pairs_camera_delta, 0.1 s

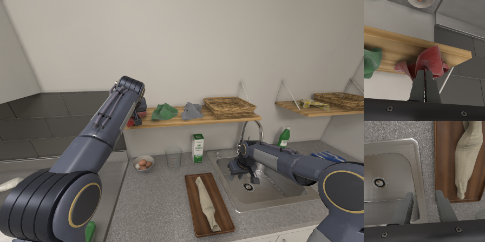R 268 281 657, -3 77 64, -99 6 -13, 36. L -235 -31 620, -33 31 89, -91 16 -39, 2. Base. Head -8 25. Camera 728, 0 -91 -43

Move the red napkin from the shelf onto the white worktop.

R: position x=+0 y=+0 z=-1 | L: position x=+4 y=-15 z=-27 rotation rx=+0.4 ry=+3.5 rz=+6.7 grip=+2 | base forward=+0 left=+0 turn_left=+0.0
